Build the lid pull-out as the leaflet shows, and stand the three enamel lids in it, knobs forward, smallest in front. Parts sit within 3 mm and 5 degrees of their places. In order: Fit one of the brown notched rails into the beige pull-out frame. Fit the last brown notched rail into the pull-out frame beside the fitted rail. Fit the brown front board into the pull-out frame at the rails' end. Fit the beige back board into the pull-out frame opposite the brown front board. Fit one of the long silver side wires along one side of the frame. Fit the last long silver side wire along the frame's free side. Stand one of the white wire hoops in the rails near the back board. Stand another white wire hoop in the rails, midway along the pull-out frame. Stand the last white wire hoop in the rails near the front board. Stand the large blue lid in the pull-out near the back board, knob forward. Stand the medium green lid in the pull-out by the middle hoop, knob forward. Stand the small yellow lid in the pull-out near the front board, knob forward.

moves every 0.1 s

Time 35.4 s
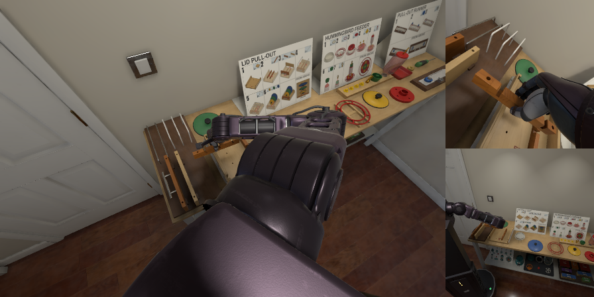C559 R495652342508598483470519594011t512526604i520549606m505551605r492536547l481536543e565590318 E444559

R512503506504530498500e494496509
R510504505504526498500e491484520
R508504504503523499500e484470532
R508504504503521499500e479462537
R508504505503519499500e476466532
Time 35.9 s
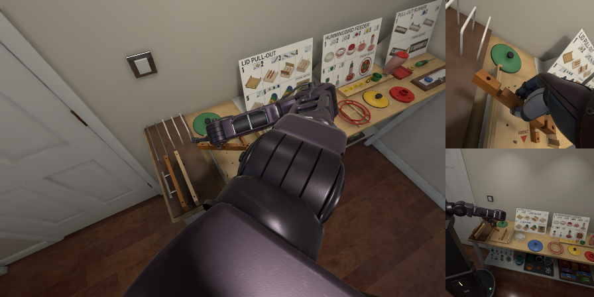C559 R500654345503599487512512598011t512526604i520549606m505551605r492536547l481536543e559581329 E444559

R509504504502518499500e477472525
R509504503502518499500e477477520
R509503503502518499500e478481516
R509504503502519498500e477485514
R509504503502520498500e478487512
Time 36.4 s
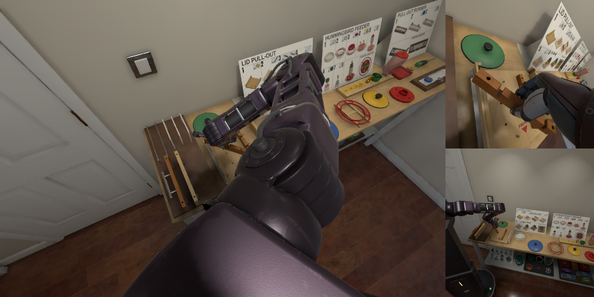C559 R505657347501600491544508589011t512526604i520549606m505551605r492536547l481536543e547570339 E444559

R510505505503522498500e478490510
R511505506504526498500e479493508
R512506506505529498500e481497506
R512507505505529498500e484501504
R509506503503522498500e489502502
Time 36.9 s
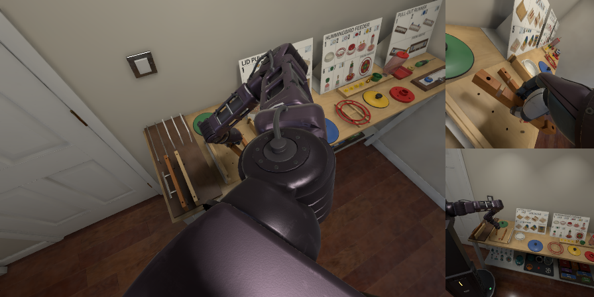C559 R511660351500600498580501560011t512526604i520549606m505551605r492536547l481536543e537567343 E444559

R504502501501511499500
hold
hold
hold
R500501499500501500500
R504510501502508499500
